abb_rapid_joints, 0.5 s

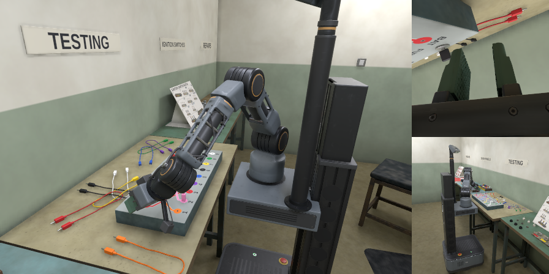R joints -66 36 95 -63 53 -50, 396 432 108, 74 -9 -67, 28 94 18, 29. Torso joints 434. Base. Camera 35 958 532, 27 -90 -34, -96 -29 2
MoveAbsJ [-66.4,36.4,95.1,-63.4,53.1,-50.1], vmax, fine, tool0;
g_MoveTo 28.9;
Set_torso [433.9];
Set_base [0.0,0.0,0.0];

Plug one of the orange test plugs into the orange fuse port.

MoveAbsJ [-67.8,49.8,87.0,-79.9,56.4,-49.8], vmax, fine, tool0;
